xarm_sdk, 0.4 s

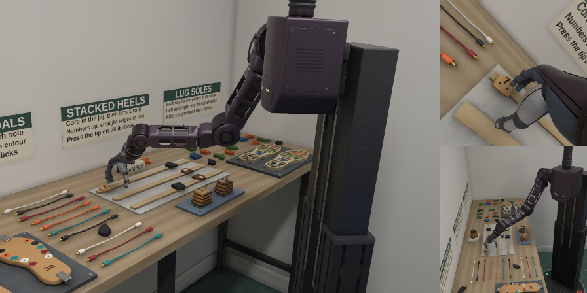R 523 -316 44, 0 0 -100, 77 -64 0, 60, tips 13 3 104, 20 76 105, 5 76 105, -8 34 55, -18 33 50. Base. Camera 363 1028 601, -12 -95 -30, -99 11 5
arm.set_servo_cartesian([523.3, -316.5, 44.3, -179.8, 0.0, 50.0])
arm.set_gripper_position(634)
arm.move_thumb(12.6, 2.9, 104.2)
arm.move_index(19.9, 75.7, 105.4)
arm.move_middle(5.1, 75.7, 105.4)
arm.move_ring(-8.2, 33.6, 55.4)
arm.move_little(-17.6, 32.5, 49.7)
base.move(0.0, 0.0, 0.0)

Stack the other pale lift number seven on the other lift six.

arm.set_servo_cartesian([567.3, -330.8, 36.2, -179.7, 0.0, 50.5])
arm.set_gripper_position(635)
arm.move_thumb(12.6, 3.0, 104.2)
arm.move_index(19.9, 76.2, 105.4)
arm.move_middle(5.0, 76.2, 105.4)
arm.move_ring(-8.2, 33.4, 55.5)
arm.move_little(-17.3, 32.5, 49.7)
base.move(0.0, 0.1, 0.0)
